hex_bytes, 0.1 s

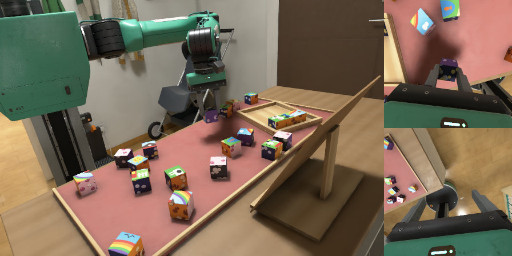R -501 55 373, 0 100 0, -89 0 -46, 110. L 24 287 767, 2 100 -5, -98 1 -22, 39. Base. Camera 385, -4 41 91, 99 11 0

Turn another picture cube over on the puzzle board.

8008008008008008000008187FA7FF7F59CC7F7AE7800800800
